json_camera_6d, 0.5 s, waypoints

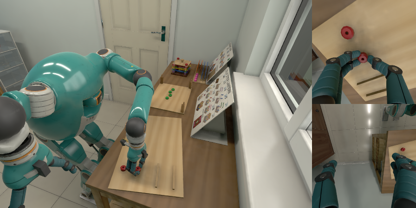R -262 215 406, -3 82 57, 31 -54 78, 126, tips 0 -75 146, 12 74 147, -12 74 147. L -77 276 726, -2 83 56, 59 -45 67, 14, tips 0 15 144, 12 -16 146, -12 -15 146. Base. Camera 666, 3 -82 -57
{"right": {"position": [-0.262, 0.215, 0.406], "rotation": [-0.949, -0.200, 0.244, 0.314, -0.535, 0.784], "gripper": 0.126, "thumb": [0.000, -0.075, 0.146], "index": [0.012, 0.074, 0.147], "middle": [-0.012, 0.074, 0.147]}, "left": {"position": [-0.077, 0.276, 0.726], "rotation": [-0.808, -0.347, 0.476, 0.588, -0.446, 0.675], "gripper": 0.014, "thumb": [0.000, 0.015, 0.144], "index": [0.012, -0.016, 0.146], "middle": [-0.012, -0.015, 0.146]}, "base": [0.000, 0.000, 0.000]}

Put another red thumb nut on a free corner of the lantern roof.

{"right": {"position": [-0.261, 0.215, 0.407], "rotation": [-0.949, -0.200, 0.244, 0.314, -0.535, 0.784], "gripper": 0.126, "thumb": [0.000, -0.075, 0.146], "index": [0.012, 0.074, 0.147], "middle": [-0.012, 0.074, 0.147]}, "left": {"position": [-0.072, 0.239, 0.723], "rotation": [-0.829, -0.331, 0.451, 0.559, -0.458, 0.691], "gripper": 0.000, "thumb": [0.000, 0.009, 0.142], "index": [0.012, -0.010, 0.144], "middle": [-0.012, -0.010, 0.145]}, "base": [0.000, 0.000, 0.000]}
